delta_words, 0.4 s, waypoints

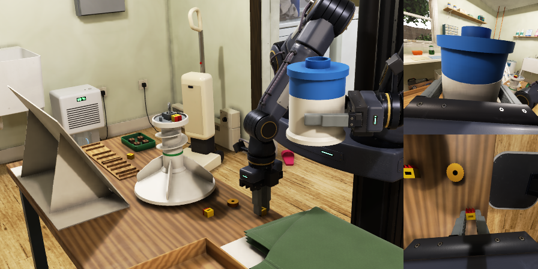R 124 597 1094, 0 100 0, 76 0 64, 19. L 188 266 851, -99 0 17, 17 0 99, 98. Base. Camera 1356, -2 34 94, 100 5 0

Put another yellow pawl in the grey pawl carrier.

R left 43 up 123 away 29 cw 1 close 19 L up 1 close 10 B500500500
